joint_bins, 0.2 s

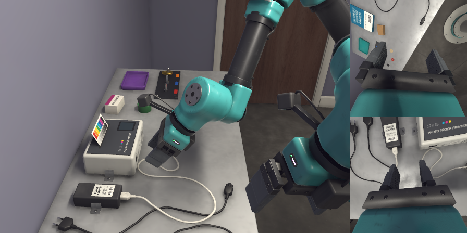R joints 6 28 120 -105 33 -65, 659 -350 119, 50 -32 -80, -51 -86 2, 47. L joints -28 30 92 -5 49 101, 623 16 278, 18 -35 -92, -93 25 -28, 94. Camera 933 255 638, -40 -74 -53, -88 47 1

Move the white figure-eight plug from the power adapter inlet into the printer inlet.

126 144 122 105 134 157 129 128 128 128 128 128 128 255
